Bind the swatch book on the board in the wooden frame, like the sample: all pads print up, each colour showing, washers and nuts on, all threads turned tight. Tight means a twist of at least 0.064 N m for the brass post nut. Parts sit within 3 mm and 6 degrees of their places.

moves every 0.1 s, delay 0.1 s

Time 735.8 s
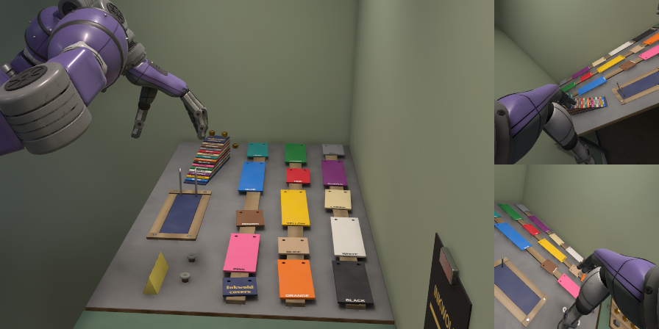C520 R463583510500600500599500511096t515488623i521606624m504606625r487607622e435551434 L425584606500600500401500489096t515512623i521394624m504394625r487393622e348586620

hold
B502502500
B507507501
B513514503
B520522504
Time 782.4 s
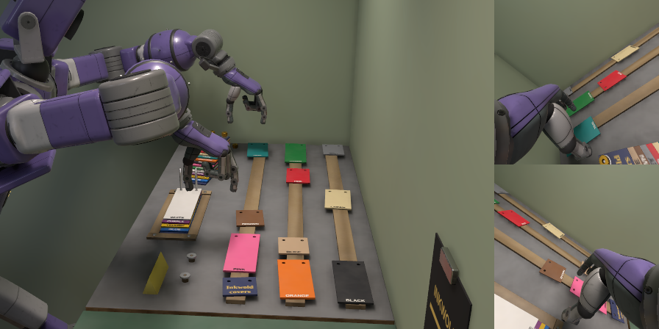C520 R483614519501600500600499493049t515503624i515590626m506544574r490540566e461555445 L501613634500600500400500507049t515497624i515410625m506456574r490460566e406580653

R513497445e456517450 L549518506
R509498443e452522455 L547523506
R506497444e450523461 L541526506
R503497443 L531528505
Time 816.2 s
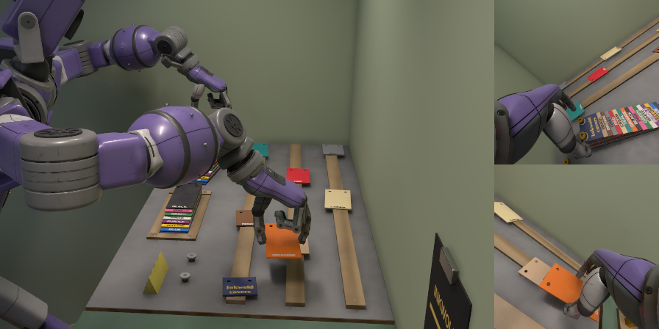C520 R514620483502600500600498499035t515512625i515580626m506544571r490540563e442567423 L475610631500600500400500506048t515497625i515410626m506457574r490460566e382577658

R471488542500501500500m500500497r500500497
R470495544500501500500
R470499544500501501500m500500497r500501497
R470500544500501501500e525483532
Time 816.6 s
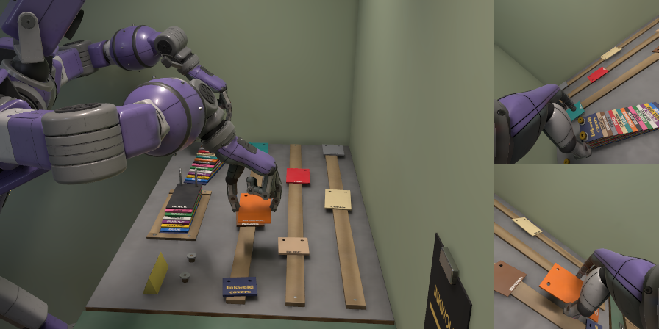C520 R501614500502600500600498497035t515511625i515579625m506544567r490540560e449560430 L475610631500600500400500506048t515497625i515410626m506457574r490460566e382577658

R469500545
R469499544500501500500m500501498r500501498
R470499543
R470499543500501501500
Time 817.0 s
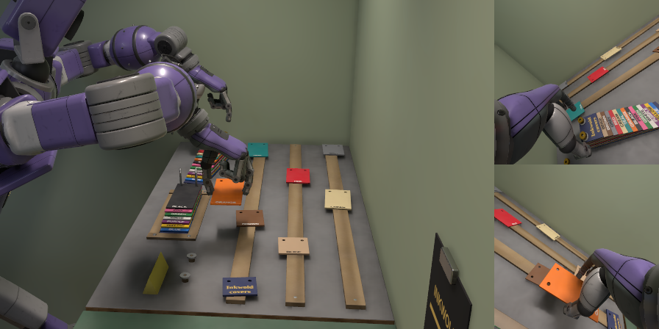C520 R488614519502600500600498495035t515511625i515579625m506544565r490541557e460554445 L475610631500600500400500506048t515497625i515410626m506457574r490460566e382577658

R469500544m500501499r500502499e518485555
R470500543
R470499543500501500500 L500500500
R471500542
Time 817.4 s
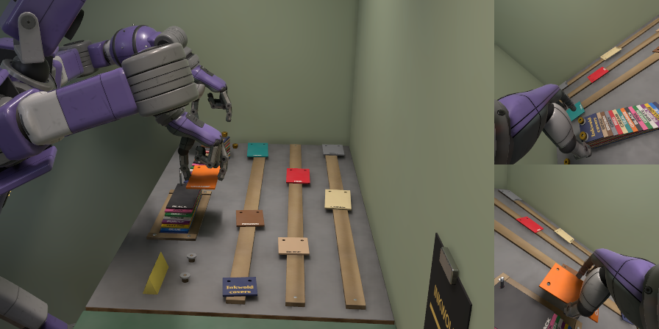C520 R475614537502600500600498494036t515511625i515579625m506545563r490543555e468548468 L475610631500600500400500506048t515497625i515410626m506457574r490460566e382577658

R476505535
R482509526501501501500
R490511514
R496510506
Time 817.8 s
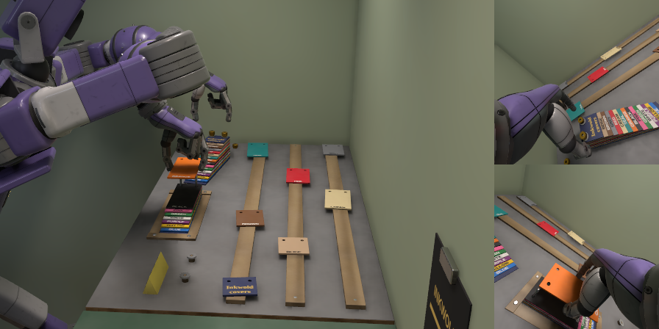C520 R465615552502600500600498493036t515511625i515579625m506546563r490544555e470548489 L475610631500600500400500506048t515497625i515410626m506457574r490460566e382577658

R499506501
R500502500
hold
hold
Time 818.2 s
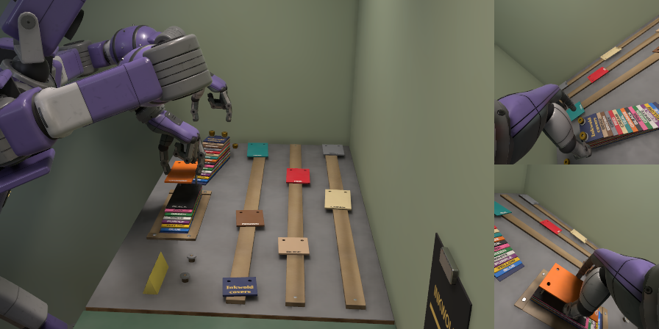C520 R464618554501600500600499492036t515511625i515579625m506546563r490544555e471550491 L475610631500600500400500506048t515497625i515410626m506457574r490460566e382577658

hold
R501503499
R502505498
R501506499
R500506500
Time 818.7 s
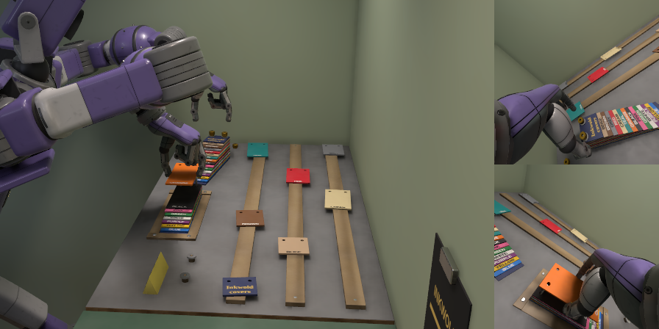C520 R464620553501600500600499492036t515511625i515579625m506546563r490544555e471550491 L475610631500600500400500506048t515497625i515410626m506457574r490460566e382577658

R500507500
R500507500
R500505500
hold
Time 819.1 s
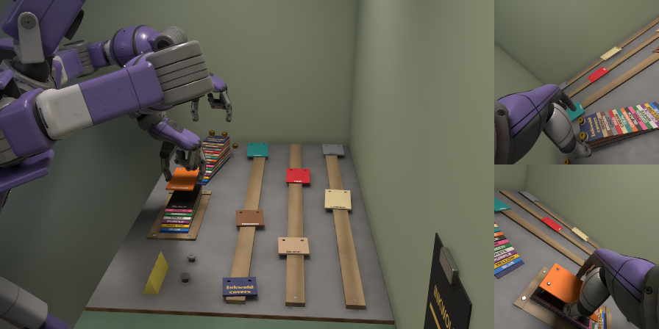C520 R464622554501600500600499492036t515511625i515579625m506546563r490544555e471552492 L475610631500600500400500506048t515497625i515410626m506457574r490460566e382577658

hold
hold
R500505500
R500511500
R500516500
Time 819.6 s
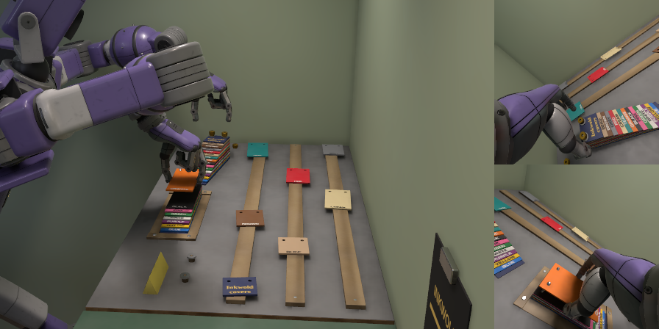C520 R464623554501600500600499492036t515511625i515579625m506546563r490544555e472553492 L475610631500600500400500506048t515497625i515410626m506457574r490460566e382577658

R501517500
R500514500
R500510500
hold
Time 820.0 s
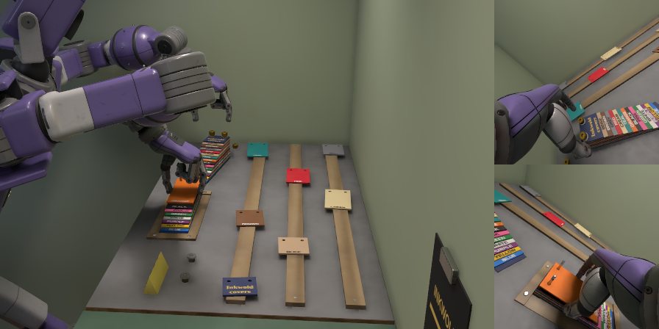C520 R464630554501600500600499492036t515511625i515579625m506546563r490544555e473557493 L475610631500600500400500506048t515497625i515410626m506457574r490460566e382577658

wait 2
Rt500507499i500493499
Rt500499500i500499500
Ri500501500
R500498500t500499500i500502500e499495500
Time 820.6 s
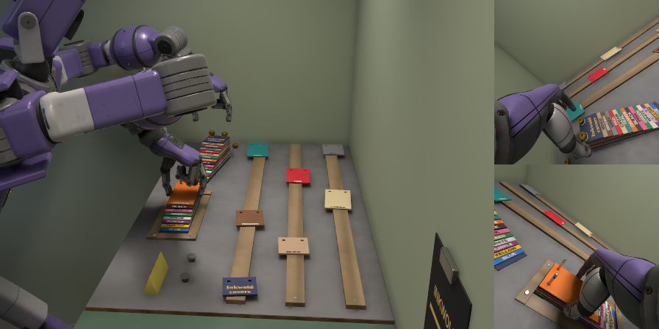C520 R464631554501600500600499492037t515511624i514580625m506546563r490544555e473558494 L475610631500600500400500506048t515497625i515410626m506457574r490460566e382577658

R500492500t500499500i500502500
R500484500t500498500i500503500
R501471499t500492500i500509500m500499504r500498504
R503462495t500494500m500498507r500499505
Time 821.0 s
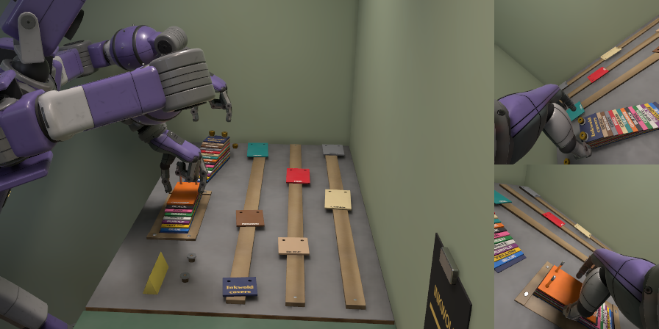C520 R464628554501600500600499492040t515509625i514582625m506546563r490544555e472555493 L475610631500600500400500506048t515497625i515410626m506457574r490460566e382577658

R511467479t500496500m500498507r500499505
R520480462i501502500m500499507r500499506
R526491452
R527498450r500499504e488504436 L501500500
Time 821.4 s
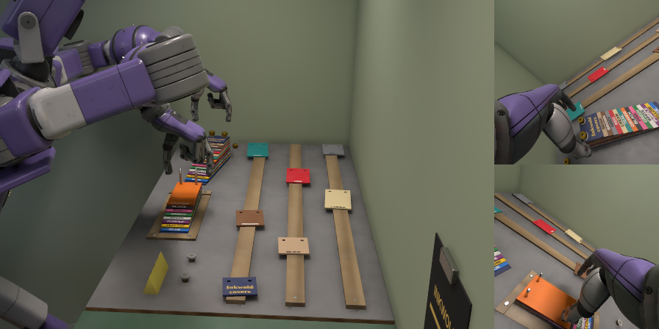C520 R468616548501600500600499492049t515503625i514590625m506543570r490542560e470548479 L475610631500600499400500506048t515497625i515410626m506457574r490460566e382577658

R526500450m500500502r500499502e483508437 L505501502
R526500449r500499502e478512437 L512503505
R524500449e473514441 L523506510
R522499448e467515444 L533509515500499500500e527502495
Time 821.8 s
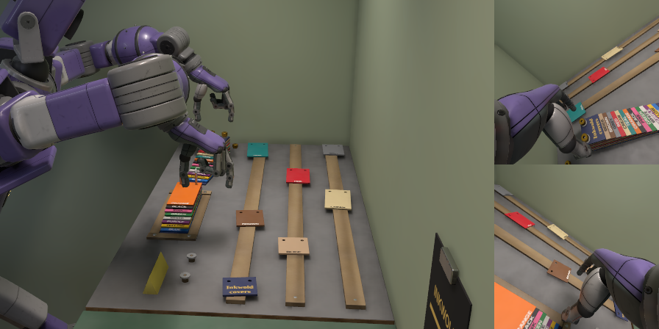C520 R480614524501600500600499493049t515503625i515590626m506543574r490540565e463552451 L477611632500600500400500506048t515497625i515410626m506457574r490460566e384577658

R519498447e463517448 L540513517500498499500
R516499445e458519450 L543518518501498499500
R512498443 L541526518501498499500
R509497444 L536531516501498499500
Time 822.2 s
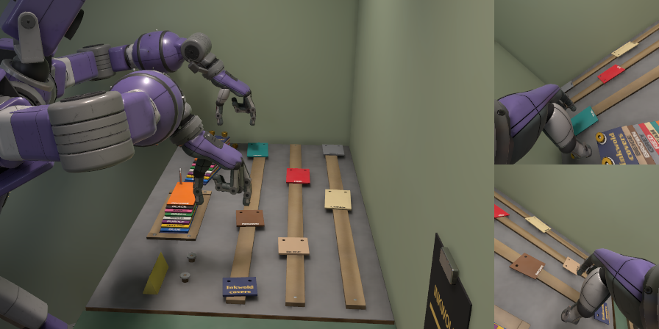C520 R488614501501600501600499493049t515503625i515590626m506543574r490540566e447559428 L493616639501600499400501504048t515497625i515410626m506457574r490460566e397579656

R505496443499500500500 L526533512
R502496443 L516531507500499499500
R499496442 L508524504500499499500
R497496443 L503515502
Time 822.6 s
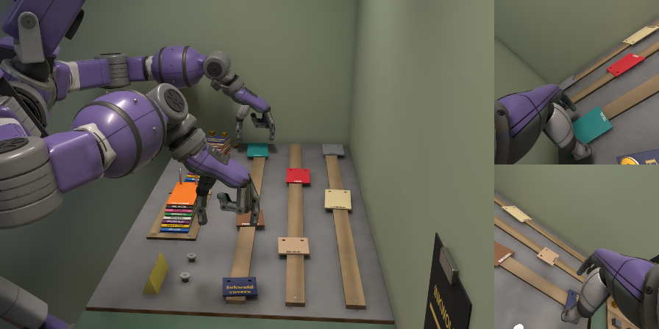C520 R491612477501600500600499493049t515503625i515590626m506543574r490540566e427570414 L505629644501600500400501503048t515497625i515410626m506456574r490460566e406584652

R497496450 L501506500
R497497460 L500502500
R498498473499500501500
R499498483
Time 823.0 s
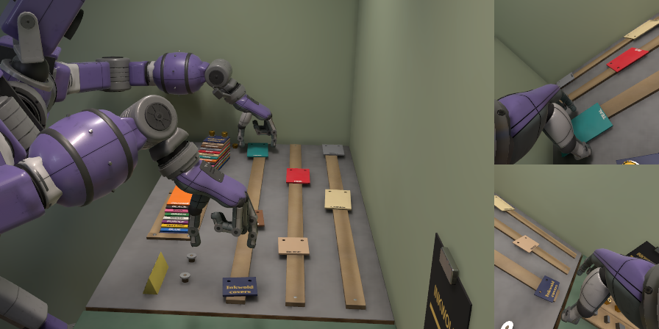C520 R490611456501600501600499493049t515503625i515590626m506543574r490540566e410580409 L506633644502600500400502502048t515497625i515410626m506456574r490460566e407586652

R499499492
R500500497500500500500 L500500500
hold
hold
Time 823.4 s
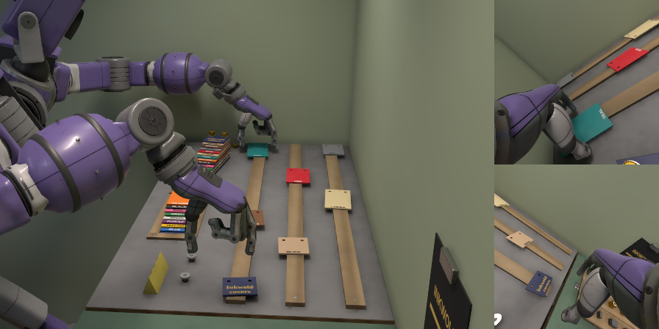C520 R489610451500600500600500493049t515503625i515590626m506543574r490540566e407581408 L506633644502600500400502502048t515497625i515410626m506456574r490460566e407586652

hold
L500507500t500496500i500504500
L500512500
L500510500i500504500
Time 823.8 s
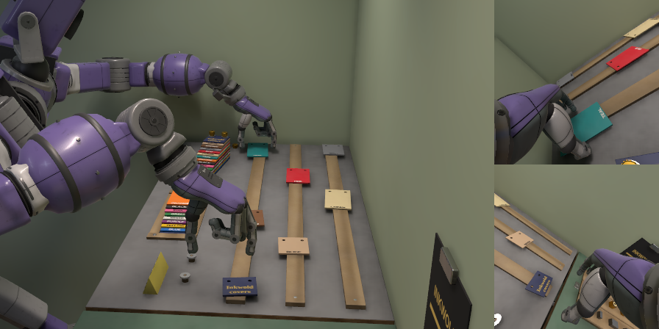C520 R489610451500600500600500493049t515503625i515590626m506543574r490540566e407581408 L506635644502600500400502502046t515495625i515412626m506456574r490460566e406586652

Lt500496500i500504500
Li500504500
Lt500497500i500504500
Lt500497500i500504500
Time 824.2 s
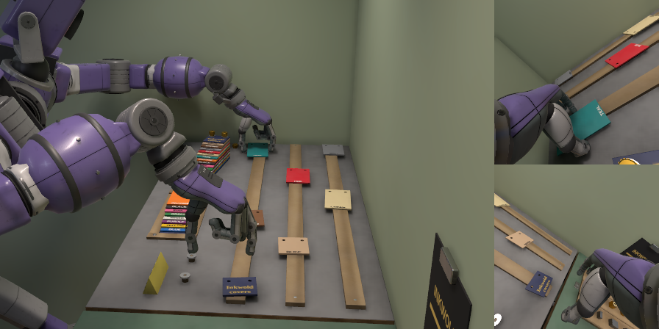C520 R490610451500600500600500493049t515503625i515590626m506543574r490540566e407581408 L506637644502600500400502502039t515491625i515417626m506456574r490460566e406587651

L500498500t500497500i500505500
L500493500t500497500i500505500
L500486500t501498500i501503500
L499473498t501493499i501507499m500500498r500500498
L498462495t501487499i501512499m500500497r500500497
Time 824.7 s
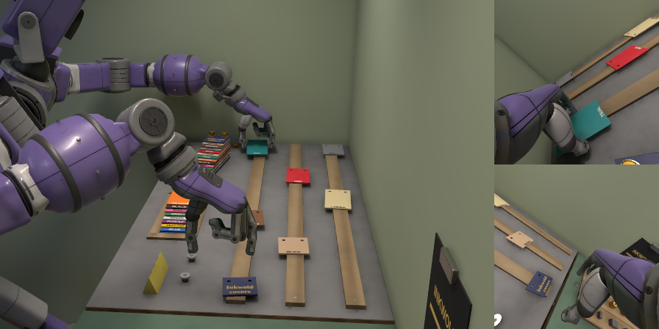C520 R490610451500600500600500493049t515503625i515590626m506543574r490540566e407581408 L506634644502600500400502502037t515490625i515420626m506456574r490460566e406586652

L492457483m500500497e497484503
L486462471500501500500t500485499i501514499m500500497r500500497e494485504
L481475461i501514498m500500497r500500497e492490504
L479488454m500500497e493495503
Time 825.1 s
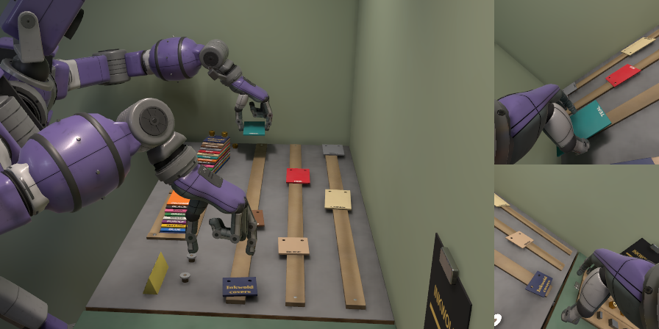C520 R490610451500600500600500493049t515503625i515590626m506543574r490540566e407581408 L502617637502600500400502502035t515488624i515420626m506456571r490460563e405581653

L477495451500501500500m500500497r500499497e495497502
L477498450e498498501
L476500449500501501500m500500497r500499497
L477500450
